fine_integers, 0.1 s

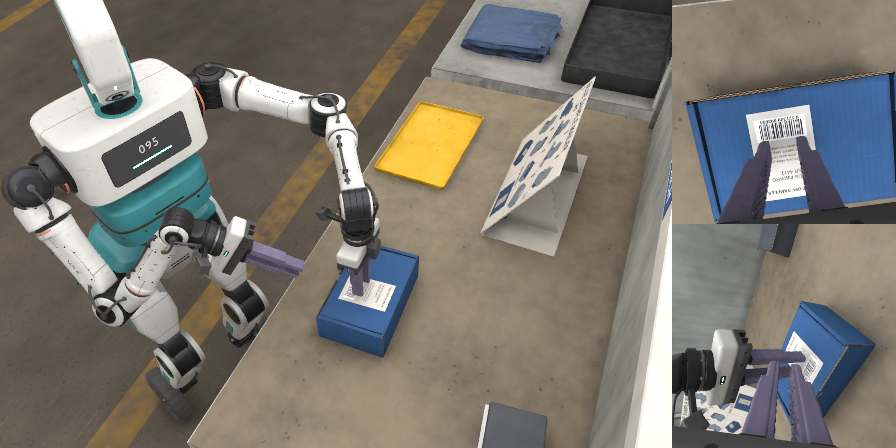R 519 68 222, 62 58 -53, -38 -37 -85, 12. L 587 191 104, 0 0 -100, -37 93 0, 30. Base. Camera 1181 -374 1187, -52 44 -73, 70 71 -7
51924,6816,22169,-19906,8515,-4783,1216,58695,19148,10429,-5860,30855,10,3000,0,0,0

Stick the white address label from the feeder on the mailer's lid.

51929,6831,22171,-19902,8509,-4796,1216,56756,18295,10429,-5860,30878,-8,3000,6,-9,2
